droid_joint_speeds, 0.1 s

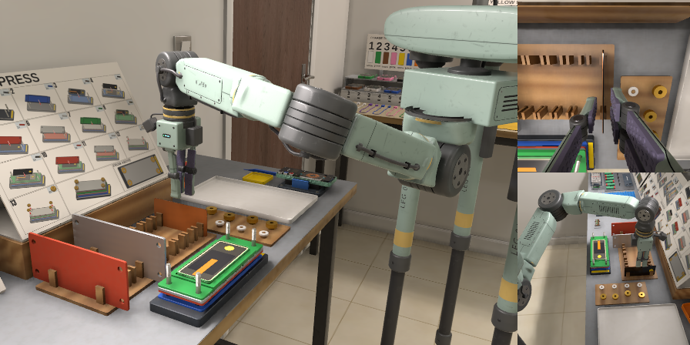R joints -12 109 83 96 70 94 -26, 620 -321 954, 0 0 -100, -87 -49 0, 18. Torso joints 617. Base. Camera 1034 572 1306, -54 -78 -31, -83 56 3

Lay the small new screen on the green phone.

[-0.02, -0.11, 0.13, 0.12, 0.12, -0.14, -0.05, 0.85, 0.001, 0.000, 0.000, 0.00]
